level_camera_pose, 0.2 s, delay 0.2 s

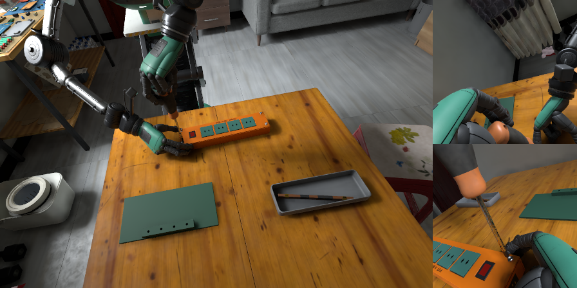R -162 532 477, 76 55 34, 40 1 -92, 68, tips 15 7 124, 24 92 125, 6 90 125, -10 43 56, -22 42 51. L -163 336 453, 1 100 -3, 77 1 64, 24, tips 14 -27 124, 23 -65 125, 6 -67 126, -10 -43 56, -21 -38 54. Base. Camera 1237, -8 77 64, 99 10 0
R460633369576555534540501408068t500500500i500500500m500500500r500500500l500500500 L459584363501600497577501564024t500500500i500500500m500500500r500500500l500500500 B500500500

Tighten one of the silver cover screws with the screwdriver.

R460633369576555534540502409054t500529496i499484500m500485498r500499500 L459584362504600498515501599009t503473491i498512496m500515494l501500500
